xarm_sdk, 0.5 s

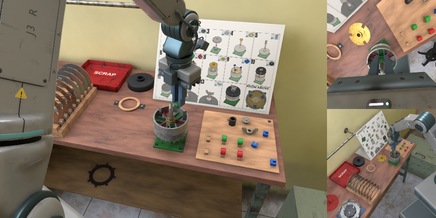R 561 79 134, 0 0 -100, -18 -98 0, 13. Camera 72 -212 578, 63 44 -64, 56 -83 -2
arm.set_servo_cartesian([560.9, 78.9, 133.6, 180.0, -0.2, -10.2])
arm.set_gripper_position(100)

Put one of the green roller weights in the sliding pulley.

arm.set_servo_cartesian([559.9, 80.7, 127.8, 179.9, -0.1, -10.6])
arm.set_gripper_position(55)
